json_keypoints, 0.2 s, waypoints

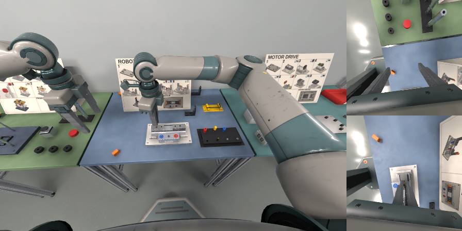R 480 58 102, 0 0 -100, 96 -26 0, 7. L 463 316 157, 0 0 -100, 100 0 0, 99. Base. Camera 135 -2 522, 67 -4 -74, -6 -100 0
{"right": {"points": [480.6, 58.5, 222.0, 467.6, 61.7, 102.0, 493.2, 54.7, 102.0]}, "left": {"points": [463.7, 316.2, 277.4, 522.9, 316.1, 157.3, 404.1, 316.6, 157.5]}, "base": [0.0, 0.0, 0.000]}

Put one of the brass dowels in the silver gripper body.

{"right": {"points": [480.5, 58.5, 218.1, 470.7, 60.9, 98.1, 490.0, 55.6, 98.1]}, "left": {"points": [463.8, 315.8, 277.4, 523.1, 316.0, 157.3, 404.2, 316.5, 157.5]}}
